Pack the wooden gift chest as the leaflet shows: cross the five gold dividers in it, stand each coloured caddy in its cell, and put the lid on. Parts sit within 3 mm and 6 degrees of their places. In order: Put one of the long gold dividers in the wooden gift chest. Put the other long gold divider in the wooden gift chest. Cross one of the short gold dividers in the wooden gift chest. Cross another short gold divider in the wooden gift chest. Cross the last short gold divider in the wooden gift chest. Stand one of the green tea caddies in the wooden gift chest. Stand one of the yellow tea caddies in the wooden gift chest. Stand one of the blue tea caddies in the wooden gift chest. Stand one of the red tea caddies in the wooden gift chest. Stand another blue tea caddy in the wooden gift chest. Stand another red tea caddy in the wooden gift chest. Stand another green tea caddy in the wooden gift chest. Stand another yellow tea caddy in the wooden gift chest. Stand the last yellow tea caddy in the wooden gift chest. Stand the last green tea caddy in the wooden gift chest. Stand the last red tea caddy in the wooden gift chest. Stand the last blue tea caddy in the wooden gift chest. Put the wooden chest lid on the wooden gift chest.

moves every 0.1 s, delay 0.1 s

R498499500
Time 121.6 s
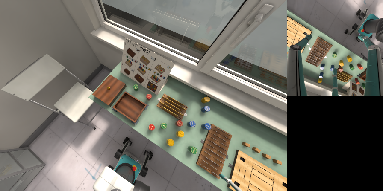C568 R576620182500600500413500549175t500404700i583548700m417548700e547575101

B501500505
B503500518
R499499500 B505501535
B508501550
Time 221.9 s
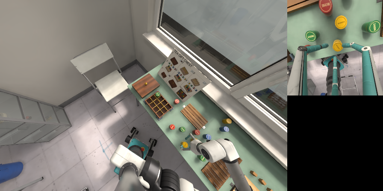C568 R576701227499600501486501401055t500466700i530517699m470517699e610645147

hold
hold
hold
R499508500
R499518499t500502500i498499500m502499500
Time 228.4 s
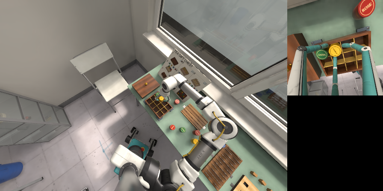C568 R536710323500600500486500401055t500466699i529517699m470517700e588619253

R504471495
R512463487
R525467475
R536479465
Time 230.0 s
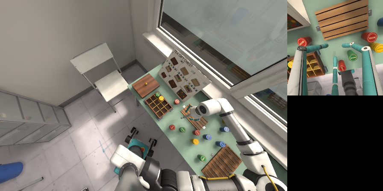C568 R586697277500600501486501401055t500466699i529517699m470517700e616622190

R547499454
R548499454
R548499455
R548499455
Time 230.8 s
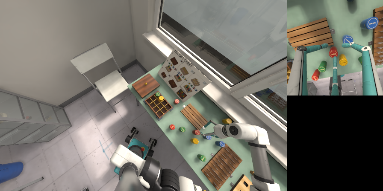C568 R619699248499600501486501401055t500466699i529517699m470517700e614639158

R520508480
R510504489
hold
hold
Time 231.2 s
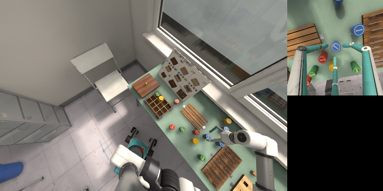C568 R626702241500600500486500401055t500466699i529517699m470517700e613642154

hold
hold
R497508499
R497518499t500502500i498499500m502499500
R497525499t500503500i496498500m504497499
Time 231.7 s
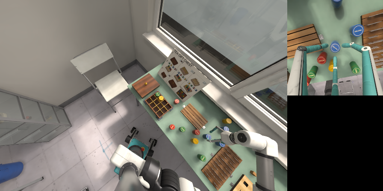C568 R626703241500600500486500401055t500466699i529517699m470517700e613642153

R498524499t500510498i487493497m513492497
R498516500t500502500i498499500m503499500
Rt500498501i504502501m497502501
R499502500t500497502m494503502
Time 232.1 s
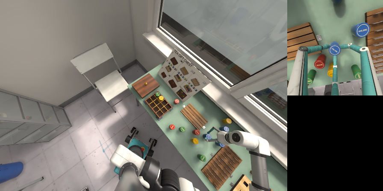C568 R626711241500600500486500401043t500471699i524514699m477514699e613643153

Rt500501501i499499501m501499501
Rt500505500i496498500m504498500
Rt500506499i496497500m505497499
Ri496498499m504498499
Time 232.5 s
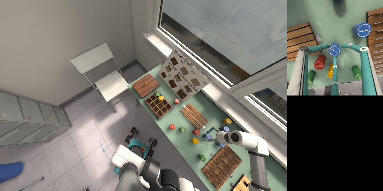C568 R626711241500600500486500401042t500472700i524514700m476514700e613643153

Rt500510497i488493496m513492496
Rt500517495i479488493m522487493
R498496499t500519495i477486492m524486492
R498486499t500517495m523486492
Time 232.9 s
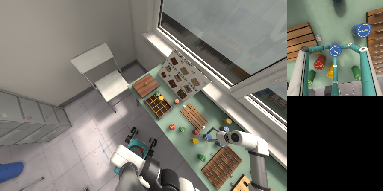C568 R626711241500600500486500401038t500475699i522513699m478513699e613643153

R498473500i479487492m521487492
R496456503t500516495i480488493
R491447507m520487493e504485512
R478452518500499500500
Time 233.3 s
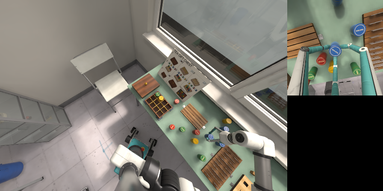C568 R625700242500600500486500401038t500475699i522513699m478513699e613641154

R464466530i479487493m522487492
R453483539t500517496i478486493m522486492
R449493545
R447497545
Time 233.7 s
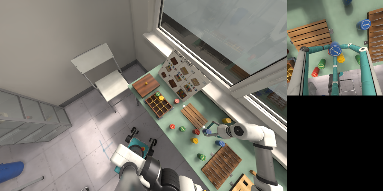C568 R613692254500600500487500401038t500475699i522513699m478513699e616635167

R446498545
R446498546t500516496i480488493m521488493
R446498546
R446498546t500515496i481488493m520488493
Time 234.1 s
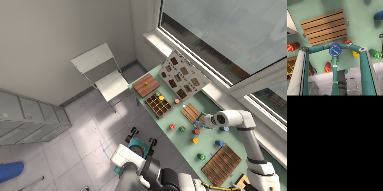C568 R595692270500600500487500401038t500475699i522513699m478513699e618629185

R446499545
R446499545
R446499545
R446498546e477459556
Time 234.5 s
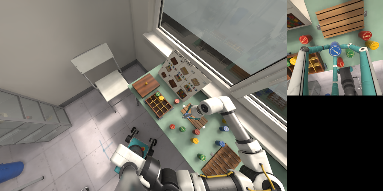C568 R577692285500600500487500401038t500474699i522513699m478513699e616624206

R446499545e473458555
R447497545e470467555
R448499545e472488557
R449503545e471496556
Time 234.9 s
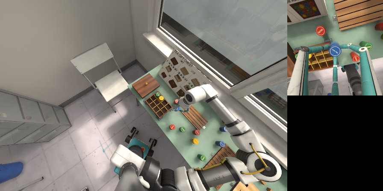C568 R559691299500600499487499401038t500474699i522513699m478513699e605612224

R451505542e471499551
R458506534e474502543
R468507525e480504532
R481505515
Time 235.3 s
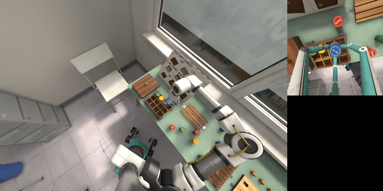C568 R545693312500600499487499401038t500474699i522513699m478513699e596611240

hold
hold
hold
hold
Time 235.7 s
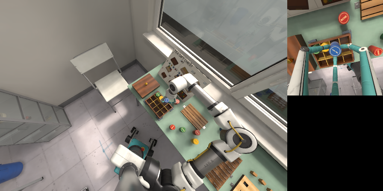C568 R543694314500600500487500401038t500474699i522513699m478513699e595611242

hold
R499508499
R499518499
R499529499
R499532500
